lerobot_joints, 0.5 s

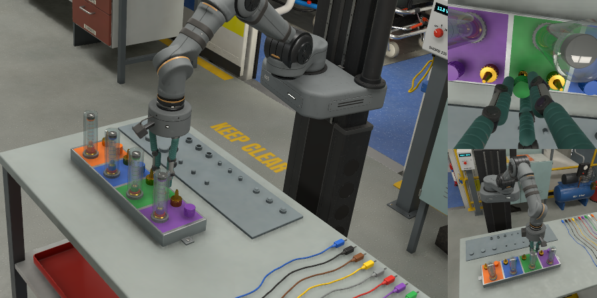R joints -37 19 45 87 -15 55 124, 592 220 82, 0 0 -100, 85 -52 1, 24. Torso joints 772. Base. Camera 1232 1496 990, -46 -74 -50, -87 48 9
{"j1.pos": -36.8, "j2.pos": 19.3, "j3.pos": 44.9, "j4.pos": 87.4, "j5.pos": -15.2, "j6.pos": 55.4, "j7.pos": 124.4, "grip.pos": 19, "t1.pos": 772.4, "forward.pos": 0.0, "left.pos": 0.0, "turn_left.pos": 0.0}

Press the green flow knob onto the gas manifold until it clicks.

{"j1.pos": -36.6, "j2.pos": 19.3, "j3.pos": 46.2, "j4.pos": 86.9, "j5.pos": -14.8, "j6.pos": 54.4, "j7.pos": 124.4, "grip.pos": 13, "t1.pos": 772.4, "forward.pos": 0.0, "left.pos": 0.1, "turn_left.pos": 0.0}
